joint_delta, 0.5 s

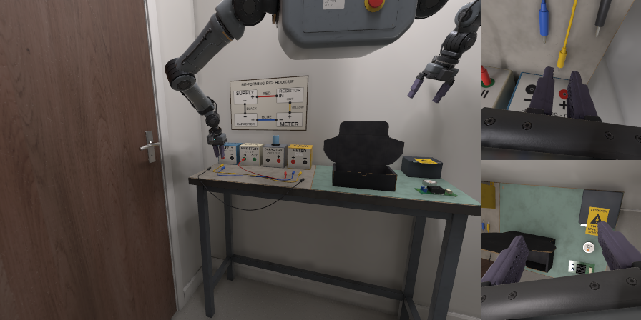R joints 39 124 -67 136 -31 7 -67, 288 -457 347, 37 20 -91, 1 -98 -21, 94. L joints 28 55 -48 75 -49 -20 68, 502 433 72, 29 -9 -95, 29 96 0, 22. Torso joints 714. Base. Camera -731 231 324, 97 7 -22, 7 -100 -3

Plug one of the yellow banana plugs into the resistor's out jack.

L502489496484507501490500 B500500500
